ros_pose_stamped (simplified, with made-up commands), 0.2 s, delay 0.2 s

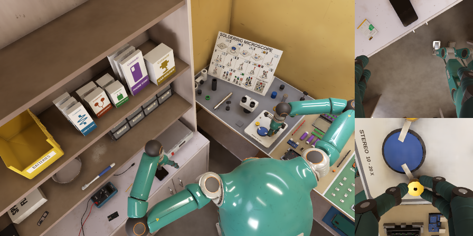R 367 -224 47, 0 1 -100, 55 -84 -1, 15, tips 0 -16 146, 12 16 146, -12 17 147. L 223 421 205, 0 0 -100, 0 -100 0, 126, tips 0 75 145, 12 -74 147, -12 -74 147. Base. Camera -253 332 1350, 55 -3 -84, -19 -98 -9
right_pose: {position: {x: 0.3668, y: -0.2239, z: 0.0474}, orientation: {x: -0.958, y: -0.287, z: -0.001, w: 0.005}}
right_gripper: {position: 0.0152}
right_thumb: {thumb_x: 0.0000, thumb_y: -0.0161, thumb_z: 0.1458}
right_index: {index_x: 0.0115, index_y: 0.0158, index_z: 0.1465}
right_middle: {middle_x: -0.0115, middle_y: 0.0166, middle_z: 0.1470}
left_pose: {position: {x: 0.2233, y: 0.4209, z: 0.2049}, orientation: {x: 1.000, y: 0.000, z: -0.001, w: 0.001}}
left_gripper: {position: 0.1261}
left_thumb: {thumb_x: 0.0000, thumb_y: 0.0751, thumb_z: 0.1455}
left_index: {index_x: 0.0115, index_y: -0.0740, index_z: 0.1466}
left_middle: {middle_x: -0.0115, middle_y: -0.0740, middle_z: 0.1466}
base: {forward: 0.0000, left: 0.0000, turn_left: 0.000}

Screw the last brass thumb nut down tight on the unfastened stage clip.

right_pose: {position: {x: 0.3669, y: -0.2240, z: 0.0443}, orientation: {x: -0.960, y: -0.279, z: -0.002, w: 0.005}}
right_gripper: {position: 0.0000}
right_thumb: {thumb_x: 0.0000, thumb_y: 0.0081, thumb_z: 0.1336}
right_index: {index_x: 0.0115, index_y: -0.0016, index_z: 0.1393}
right_middle: {middle_x: -0.0115, middle_y: -0.0037, middle_z: 0.1387}
base: {forward: 0.0000, left: 0.0001, turn_left: 0.000}
